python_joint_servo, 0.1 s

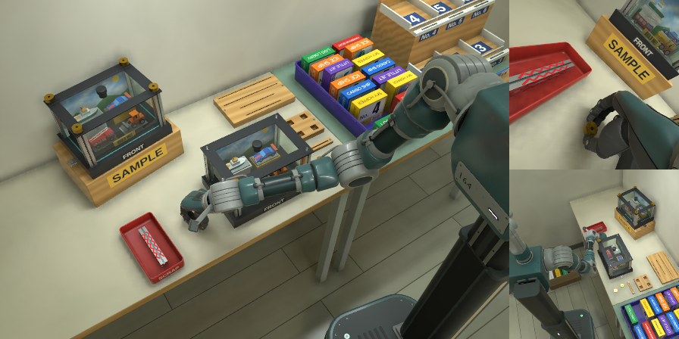R joints 14 18 3 70 -15 -62 59, 541 -403 16, 1 0 -100, 53 -85 0, 21, tips 15 28 124, 24 64 125, 6 64 126, -10 40 66, -22 39 60. Torso joints 848. Base. Camera 642 319 1130, -22 -59 -78, -93 36 0
arm.servo_j([0.237, 0.306, 0.049, 1.223, -0.256, -1.085, 1.029])
arm.gripper.move(0.021)
arm.move_thumb(0.015, 0.028, 0.124)
arm.move_index(0.024, 0.064, 0.125)
arm.move_middle(0.006, 0.064, 0.126)
arm.move_ring(-0.010, 0.040, 0.066)
arm.move_little(-0.022, 0.039, 0.060)
torso.move(0.848)
base.move(0.000, 0.000, 0.000)

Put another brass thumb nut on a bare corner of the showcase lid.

arm.servo_j([0.238, 0.306, 0.049, 1.217, -0.256, -1.081, 1.031])
arm.gripper.move(0.005)
arm.move_thumb(0.015, 0.029, 0.123)
arm.move_index(0.023, 0.063, 0.124)
arm.move_middle(0.006, 0.062, 0.125)
arm.move_ring(-0.010, 0.040, 0.065)
arm.move_little(-0.021, 0.039, 0.059)
